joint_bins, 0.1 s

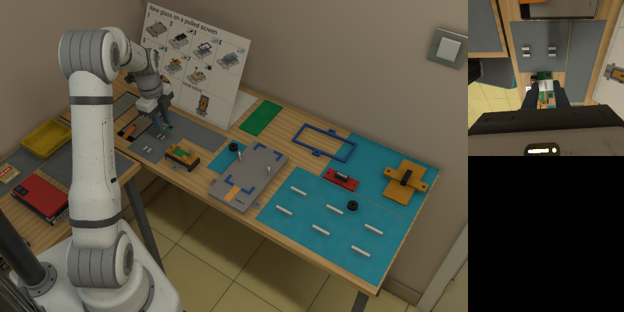R joints -50 33 101 -7 49 -57, 421 390 100, 4 -10 -99, 93 37 0, 27. Torso joints 472. Camera 26 -551 1063, 38 55 -75, 80 -61 -4

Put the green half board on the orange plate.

136 124 140 135 116 120 49 128
